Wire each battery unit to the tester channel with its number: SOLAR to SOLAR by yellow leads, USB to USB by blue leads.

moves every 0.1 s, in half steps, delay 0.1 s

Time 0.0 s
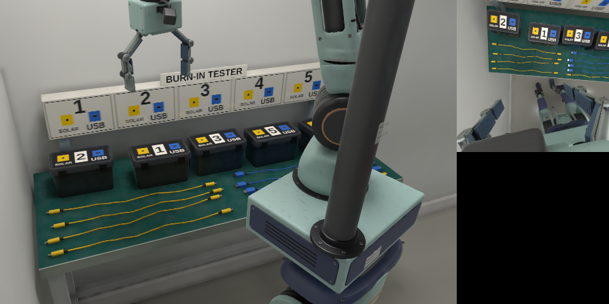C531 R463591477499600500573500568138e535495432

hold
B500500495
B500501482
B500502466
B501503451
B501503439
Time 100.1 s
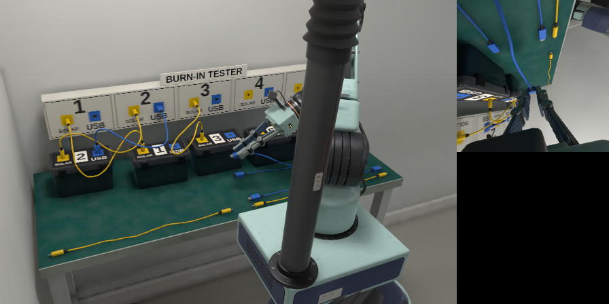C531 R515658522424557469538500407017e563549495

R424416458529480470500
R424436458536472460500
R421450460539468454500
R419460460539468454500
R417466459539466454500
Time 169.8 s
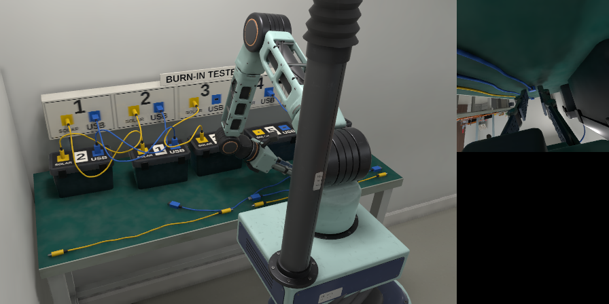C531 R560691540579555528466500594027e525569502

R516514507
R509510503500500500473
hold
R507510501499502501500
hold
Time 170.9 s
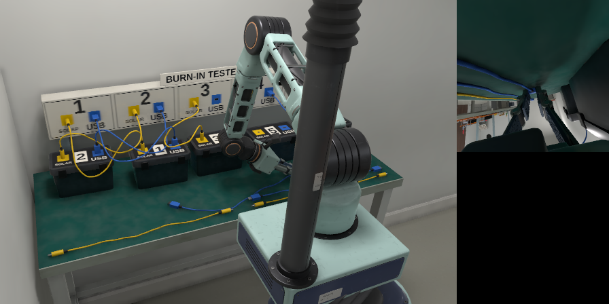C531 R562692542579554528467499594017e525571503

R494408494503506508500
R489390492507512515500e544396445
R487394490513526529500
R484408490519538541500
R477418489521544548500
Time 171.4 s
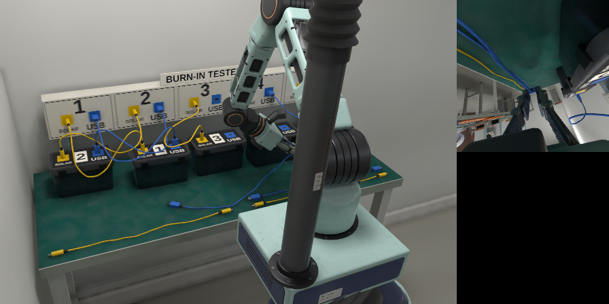C531 R560670539574563524477491597017e535548492

R471426486521544551500
R461440482522542549500
R452450478524544550500
R443466476522542549500
R437482476521542551500
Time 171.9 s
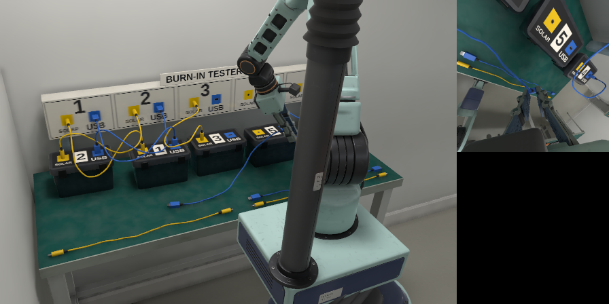C531 R552651535545588515525471592017e549527469

R434496476522542552500
R432504479522542552500
R429508487521542551500
R431512500522542549500
R431516517522544552500
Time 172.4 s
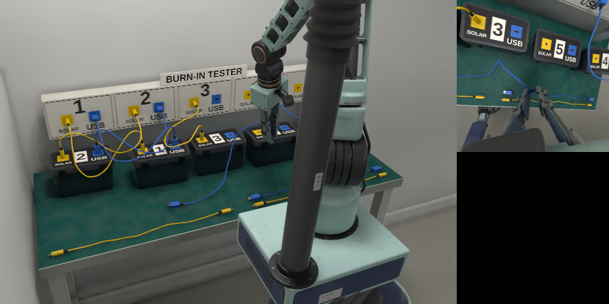C531 R534649529508597524569477568017e553521454

R430518535522540549500
R430520566516530538500
R431522589510518524500
R441522596504510513500
R456516588
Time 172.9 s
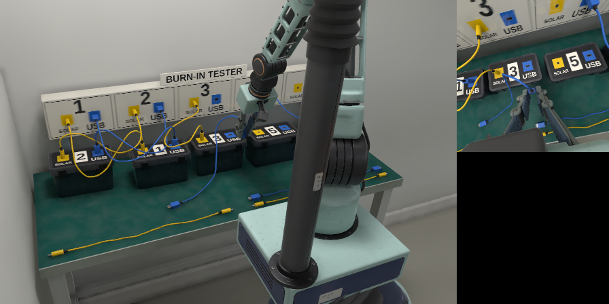C531 R515654542483590541591499540017e551524462

R472510567
R481508546
R490504521
hold
R500500500
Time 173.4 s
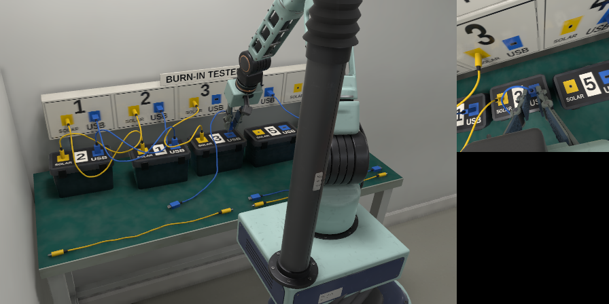C531 R508656558482589541592501539017e547530474

hold
hold
R503502500497498500500
R504504499
R504506499497498500500
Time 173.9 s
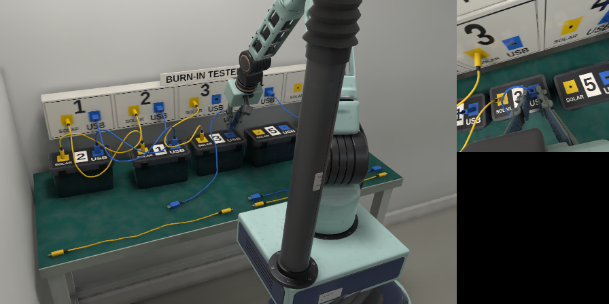C531 R508657558481589541592501540017e547531475

R503508497497500500500
R501508499
R500510500
R500512500
R500512500
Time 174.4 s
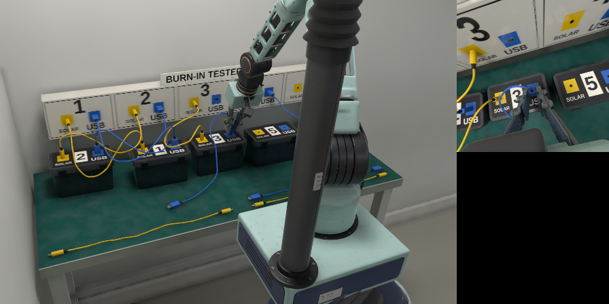C531 R508659557481590539592502540017e548532476

R500512500
R500516500
R500522500
R500530500
R500536500
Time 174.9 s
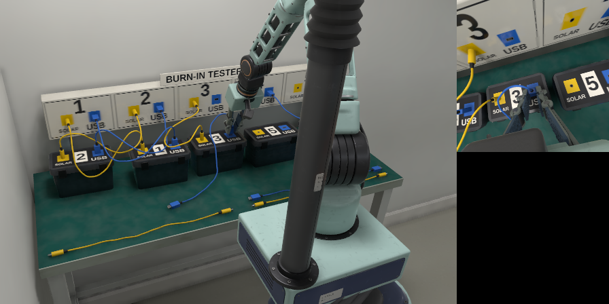C531 R508660557481589541592501540017e547532477

R500542500
hold
hold
R500530500
R500518500
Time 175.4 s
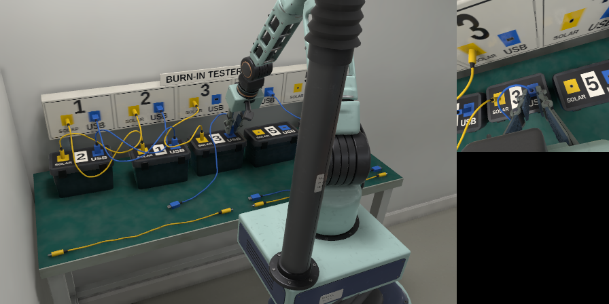C531 R508660557481588542592501540017e546532477

R500512500
R500508500
hold
hold
R500498497
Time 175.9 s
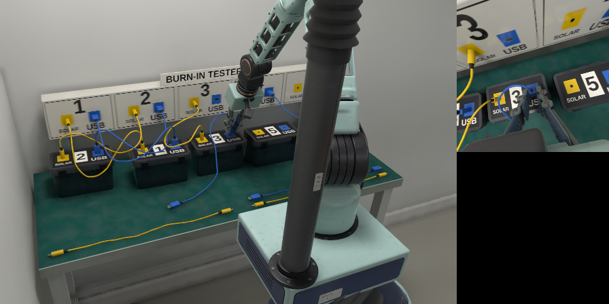C531 R508660558481590540592502540017e548532477

R500490497
R500480500
R500478500
R500486500
hold
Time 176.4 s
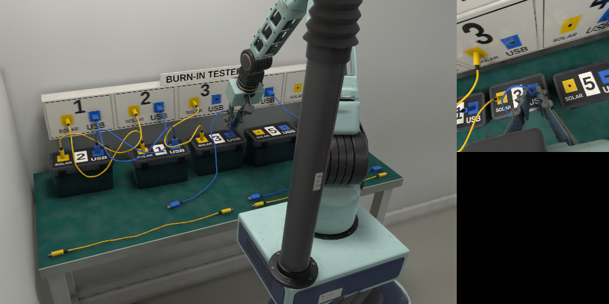C531 R508656557481590539592502540017e549531475

hold
hold
R500508500501498501500
R500514500504498501500
R501516501
R500512500
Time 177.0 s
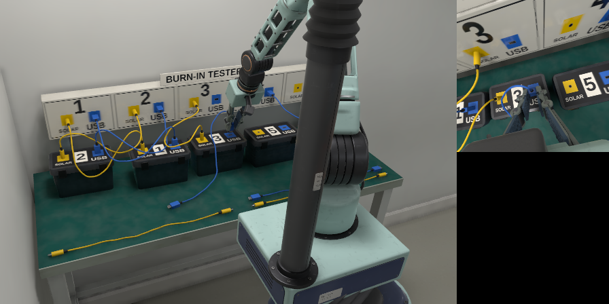C531 R509657557480589540591502540017e549531475

R501512501
R500514500
R500514500
R499516499
R500524500
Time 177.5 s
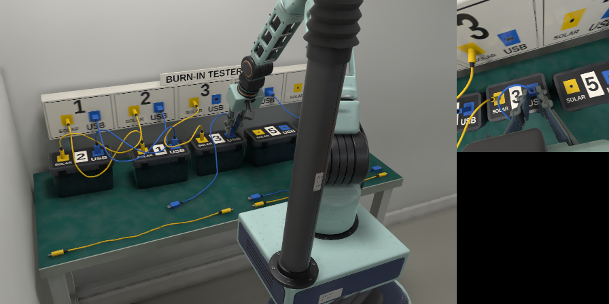C531 R509660557480589541591501540017e548532477

R500530500
R500536500
R500542500
R500544500
R500542500
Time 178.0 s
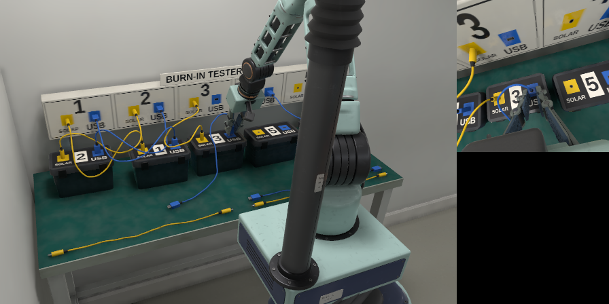C531 R509660557480588544591501541017e547532477

R500530500
R500520500
R500514500
R500510500
R500508500
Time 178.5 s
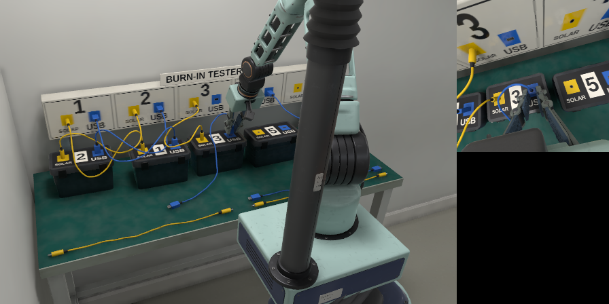C531 R509660557480589542591501541017e547532476

hold
hold
R499500499
R499490499
R499480499
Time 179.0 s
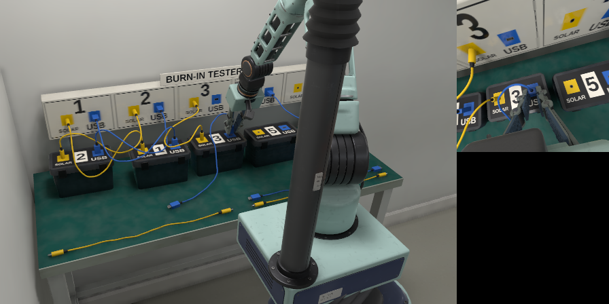C531 R509660557480589541591501540017e548532476

R500478500
R501488501
hold
R500500500
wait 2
R499506499501500501500
